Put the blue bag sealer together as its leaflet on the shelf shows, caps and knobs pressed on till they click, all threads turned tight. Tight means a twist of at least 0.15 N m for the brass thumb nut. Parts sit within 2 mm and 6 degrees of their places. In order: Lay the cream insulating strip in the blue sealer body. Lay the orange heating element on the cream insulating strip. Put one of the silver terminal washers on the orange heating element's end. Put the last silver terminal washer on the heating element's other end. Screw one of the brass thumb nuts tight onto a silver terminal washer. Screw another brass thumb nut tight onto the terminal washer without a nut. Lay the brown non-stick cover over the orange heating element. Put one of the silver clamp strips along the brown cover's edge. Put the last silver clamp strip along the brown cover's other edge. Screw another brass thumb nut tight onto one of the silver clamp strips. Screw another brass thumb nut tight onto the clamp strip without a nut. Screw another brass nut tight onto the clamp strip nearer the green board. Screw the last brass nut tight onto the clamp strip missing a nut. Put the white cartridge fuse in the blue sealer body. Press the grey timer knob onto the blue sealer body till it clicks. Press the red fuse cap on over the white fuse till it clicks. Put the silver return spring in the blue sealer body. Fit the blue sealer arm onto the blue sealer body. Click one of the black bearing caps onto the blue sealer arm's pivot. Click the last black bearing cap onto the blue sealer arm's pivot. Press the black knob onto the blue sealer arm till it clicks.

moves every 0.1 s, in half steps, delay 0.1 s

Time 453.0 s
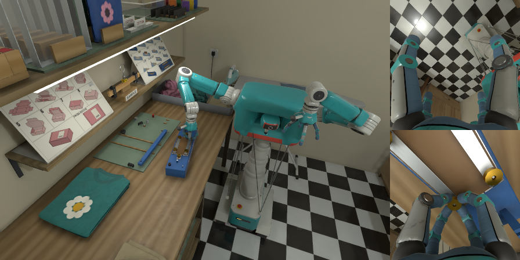C536 R502716531499600501519499598016t500485622i514500623m500514623r485500623e488645599 L628653462500600500405500532126t500573623i573500623m500427623r427500623e693633460

R503494499499610502500
R503494499499610502500
R503494499498610499500t500515492i478500486m500477485r522500488e504494500
R501494498498610499500t500514492r521500488
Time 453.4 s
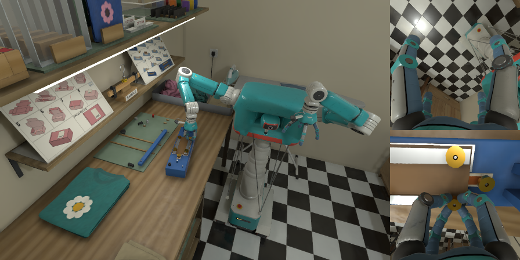C536 R502716531499600502585500552016t500484622i514500623m500514623r485500623e488645599 L628653462500600500405500532126t500573623i573500623m500427623r427500623e693633460

R501494498500616500500t500515491i477500485m500476484r523500487
R501494498500612500500
R501494498499610502500
R498496499499610502500t500517491i479500487m500477486r524500486
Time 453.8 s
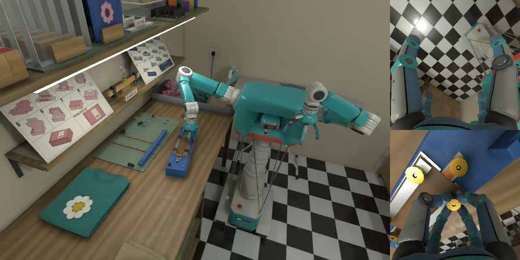C536 R503716531501600501596500473016t500483623i513500622m500513623r484500623e488644599 L628653462500600500405500532126t500573623i573500623m500427623r427500623e693633460

R499496502498584499500
R499496502498548499500
R499496502500528500500
R502498501500494500500t500515492i478500486m500477485
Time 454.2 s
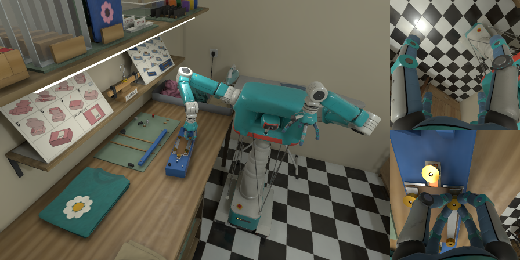C536 R503716531500600500564500423015t500485622i514500622m500513623r485500623e488645600 L628653462500600500405500532126t500573623i573500623m500427623r427500623e693633460

hold
hold
hold
hold
R499498502500506500500
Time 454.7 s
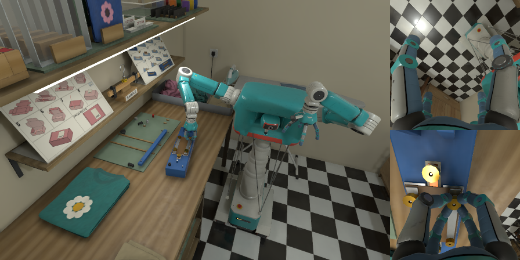C536 R503716531500600500566500425015t500484622i513500622m500513623r485500623e488644600 L628653462500600500405500532126t500573623i573500623m500427623r427500623e693633460

R499498502500512500500
R500498500500512500500
R500498500500508500500
hold
